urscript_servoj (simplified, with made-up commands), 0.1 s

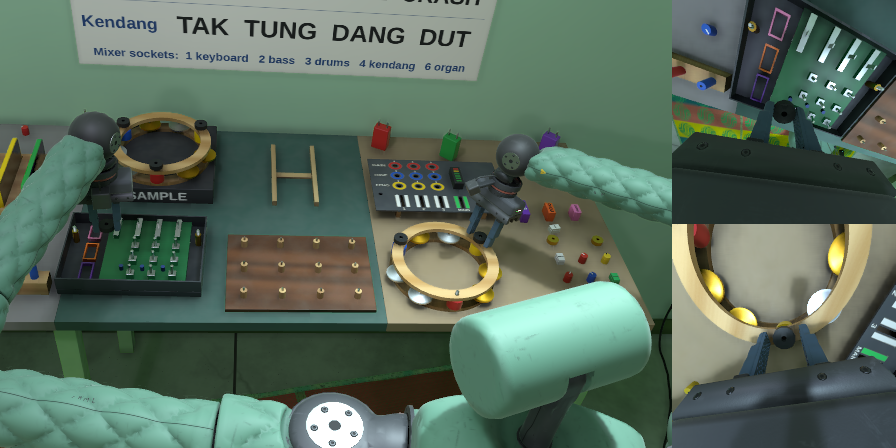R joints 100 32 -101 96 -71 79 108, 776 -31 50, -14 15 -98, 72 70 0, 42. L joints 88 94 -76 106 93 -101 30, 563 722 132, 0 0 -100, 32 -95 0, 28. Torso joints 517. Base. Camera -487 271 1166, 74 1 -67, 10 -99 10
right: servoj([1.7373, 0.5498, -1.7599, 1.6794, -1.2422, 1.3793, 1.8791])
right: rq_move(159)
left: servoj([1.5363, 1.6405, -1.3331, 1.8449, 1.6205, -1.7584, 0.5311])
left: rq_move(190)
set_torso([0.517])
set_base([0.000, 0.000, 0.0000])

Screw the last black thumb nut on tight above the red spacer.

left: servoj([1.5198, 1.6122, -1.3127, 1.9326, 1.6392, -1.7579, 0.6314])
left: rq_move(208)
set_base([0.000, 0.000, -0.0002])
